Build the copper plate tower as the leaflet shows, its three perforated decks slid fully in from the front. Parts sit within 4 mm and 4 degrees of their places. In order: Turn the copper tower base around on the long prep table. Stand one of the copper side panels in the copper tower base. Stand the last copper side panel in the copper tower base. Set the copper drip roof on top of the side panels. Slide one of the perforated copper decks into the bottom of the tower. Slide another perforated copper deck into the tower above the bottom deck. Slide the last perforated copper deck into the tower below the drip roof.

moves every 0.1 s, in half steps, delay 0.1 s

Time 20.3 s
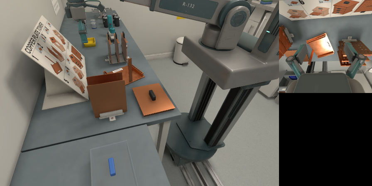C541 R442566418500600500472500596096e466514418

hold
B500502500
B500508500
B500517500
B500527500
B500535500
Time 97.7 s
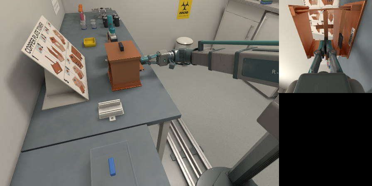C541 R506597422404500471501600500005e571588417

R482502496499500502500
R492500498500500500500
hold
hold
R496500498500500500514
hold
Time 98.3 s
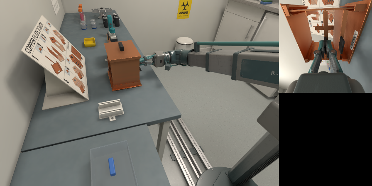C541 R502597420404500471500600500005e568589416

hold
hold
hold
hold
R502502501
R517500506
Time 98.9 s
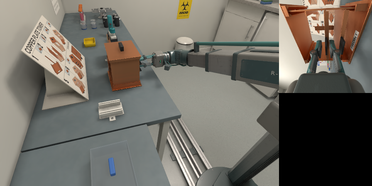C541 R502597420404500471500600500020e567589416

R534500513501500498500
R550496525503500495500
R552492540504500486500
R528484559509500471500
R494476574511500457500
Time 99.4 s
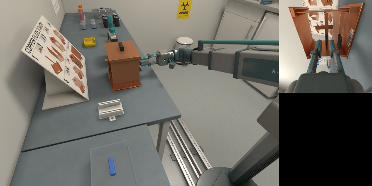C541 R510597425404505471505600501020e574584421

R463468584516500446500
R446464588517500440500
R435460583518502438500
R427458577519502436500
R420456564520502439500
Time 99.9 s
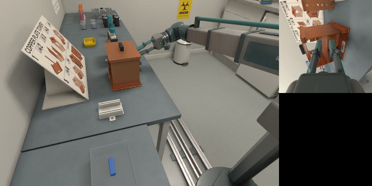C541 R503590441413542473540591512020e563562435

R414454557520500439500
R411452549520500439500
R411450545520500439500
R408450541520502439500
R409450539520502439500
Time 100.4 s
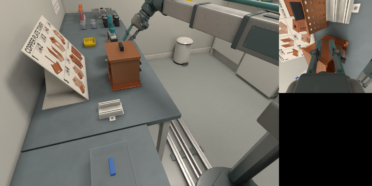C541 R482579455446583483579556524020e523531444

R407454539520502439500
R408460537519500440500
R416476534516500446500
R428496526512500455500
R455526517510500469500
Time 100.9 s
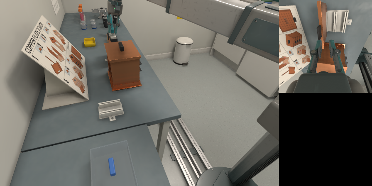C541 R463571463487599496595513528020e484517447

R477550507
R493556501503500495500
R498546499
R499526502
R500512500
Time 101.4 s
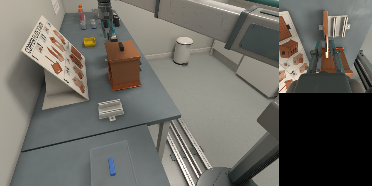C541 R458579464498600499596502528020e477524447

hold
hold
hold
R500500500500500500480
hold
hold
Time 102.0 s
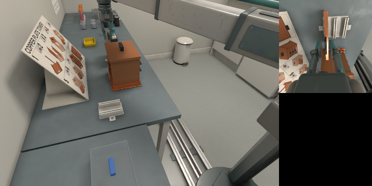C541 R458581464497600499596503528020e477525447

hold
hold
hold
R500496500
R500482500
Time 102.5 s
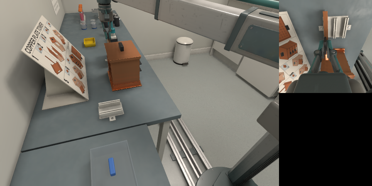C541 R458581464497600499596503528005e477525447

R502460501
R508434502499500502500
R521418503497500505500
R553428505496500514500
R589450508494500523500
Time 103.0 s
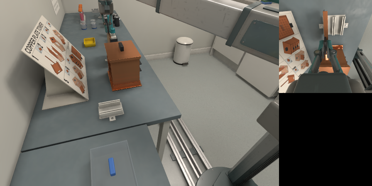C541 R461568465495600498596506528005e482514448

R621474510492500532500
R638488511490500535500
R643496509489500539500
R645500505488500541500
R645506501487500542500
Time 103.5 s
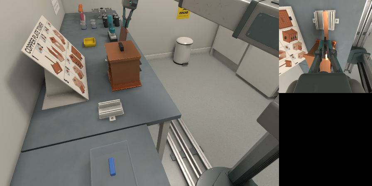C541 R490565467468594491591533526005e522515452

R641508495485500546500
R632512482485500551500
R621514468483500556500
R605520449483500560500
R591526436481500564500
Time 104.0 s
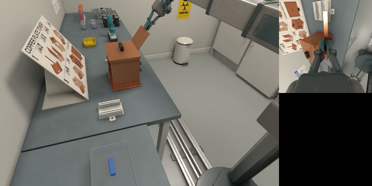C541 R516568463438576481573565521005e557525452

R576532425481500566500
R568538419481498566500
R561546411481498564500
R555552409482500562500
R547552412482500558500
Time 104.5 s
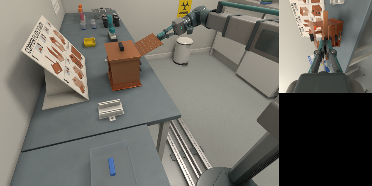C541 R533578444409530472529595509005e591557436

R537548420485500551500
R524538438489500539500
R513526458493500525500
R506512478496500514500
R502504492
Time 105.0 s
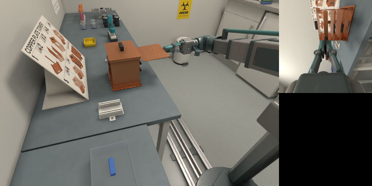C541 R538586431404502472502600501005e599577424

hold
hold
R486498496499498502500
R473498492
R459498488
R451498486
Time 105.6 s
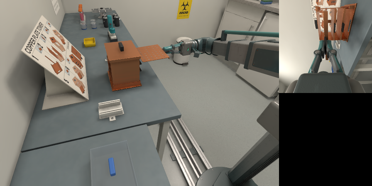C541 R536586431404502471502600501005e595578424

R440498481498500504500
R429498478
R421498476
R419498476
R419502476
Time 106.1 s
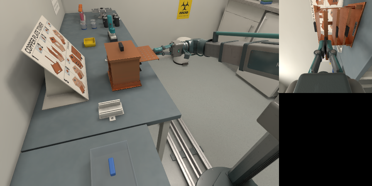C541 R523586427404501471501600500005e585578421

R420504474
R427508477
R437508480
R454506485
R467504489
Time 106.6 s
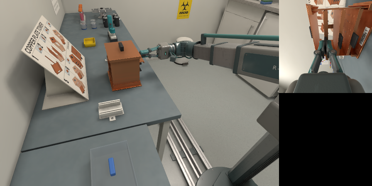C541 R505587421404500471500600500005e569580416

R481500493
R492500498
hold
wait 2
R496500498500500500530
hold
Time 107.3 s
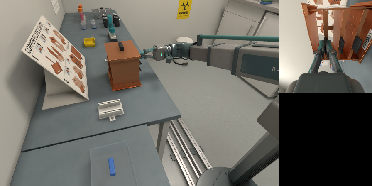C541 R502587420404500471500600500005e568580416

hold
hold
hold
hold
hold
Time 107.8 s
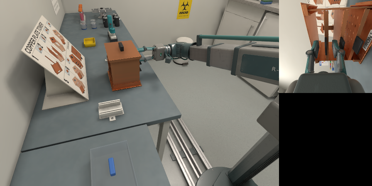C541 R502587420404500471500600500036e567580416

hold
R509500504
R523500508
R551500515
R581500524
R603500530
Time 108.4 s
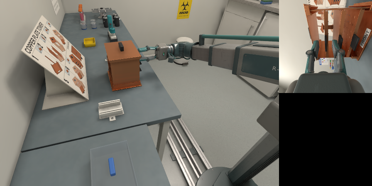C541 R507587422404500471500600500036e570580417

R608500532
R591500527
R566500519
R539500511
hold
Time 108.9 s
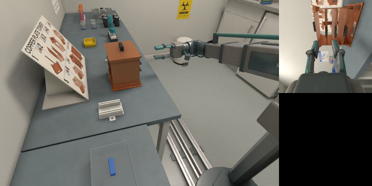C541 R527587428404500471500600500036e589580422

R506500501
hold
hold
hold
hold
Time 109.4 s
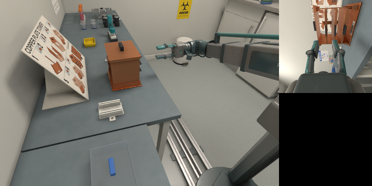C541 R528587428404500471500600500036e590580422

hold
hold
hold
hold
